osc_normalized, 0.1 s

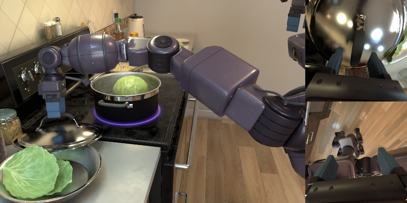R 438 -202 351, 0 0 -100, 0 -100 0, 94. L 724 628 113, -20 10 -97, -85 48 22, 60. Camera -149 848 520, 76 -52 -40, -56 -83 1

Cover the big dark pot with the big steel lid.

[0.000, 0.000, 0.000, 0.000, 0.000, 0.000, -1.00, -0.007, 0.002, -0.034, -0.002, -0.003, 0.005, -0.27]
